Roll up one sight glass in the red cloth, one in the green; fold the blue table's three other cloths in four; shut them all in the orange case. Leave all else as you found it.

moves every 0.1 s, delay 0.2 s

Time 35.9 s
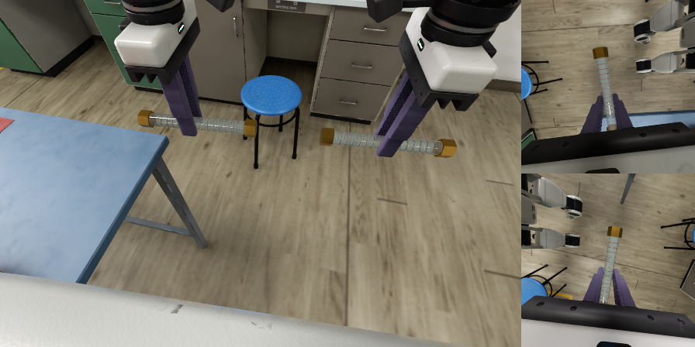C555 R550573317500600500514500599022e610504271 L471574328500600500486500401022e401507299 E508555

B564500495
B561500495
B558500495
B554500495
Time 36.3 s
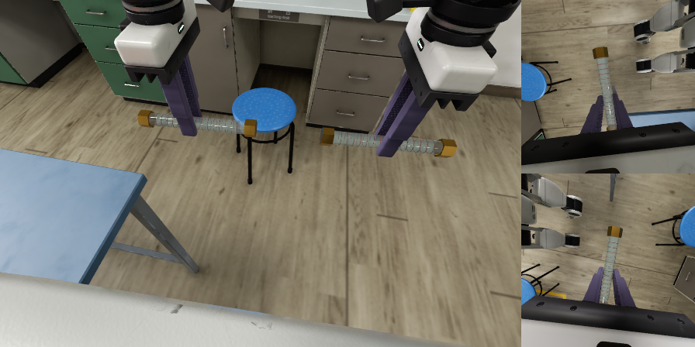C555 R550574317500600500514500599022e610504274 L471574328500600500486500401022e402507303 E508555

B551500496
B548499496
B544499496
B540500496
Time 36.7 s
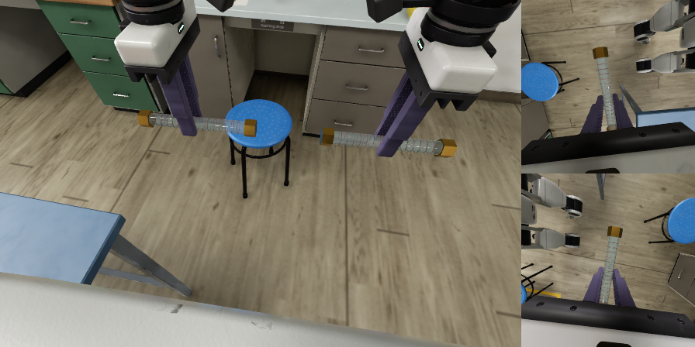C555 R550573317500600500514500599022e610504271 L471574328500600500486500401022e401507299 E508555

B535500497
B531500498
B527500498
B522500498
